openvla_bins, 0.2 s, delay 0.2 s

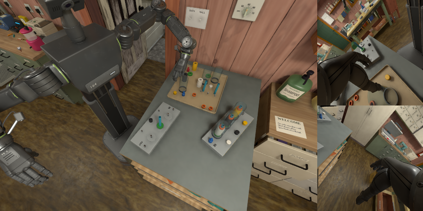R -383 194 466, 4 58 82, 75 53 -41, 81, tips 13 -10 103, 18 89 104, 3 90 105, -11 90 102, -24 88 86. L 121 -188 908, 4 58 81, 50 -71 49, 58, tips 13 -4 105, 20 -75 105, 6 -75 105, -8 -34 56, -18 -33 50. Base. Camera 1651, -4 -58 -81

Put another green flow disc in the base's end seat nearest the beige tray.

128 128 128 128 128 128 255 128 128 128 128 128 128 128 128 128 128 128 128 128 128 128 149 106 149 128 126 123 182 128 128 128 128 128 128 128 128 128 128 128 128 128 128 128 128 128 128
